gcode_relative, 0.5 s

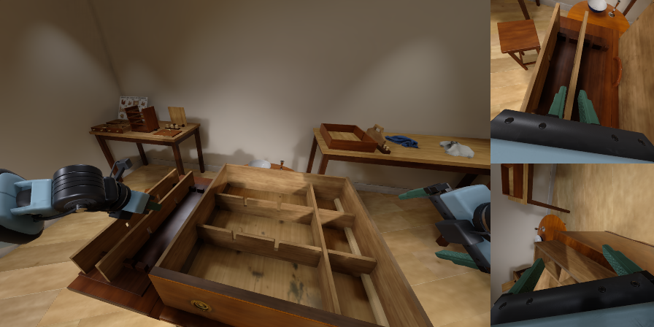R 509 -299 1070, 67 -1 -74, -67 -45 -60, 110. L 496 376 988, 61 -2 -79, -3 -100 0, 24. Base. Head 13 30. Camera 197 20 1350, 85 19 -50, 22 -98 0

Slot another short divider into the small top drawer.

T2 G91 G1 X22.4 Y-0.7 Z-29.9
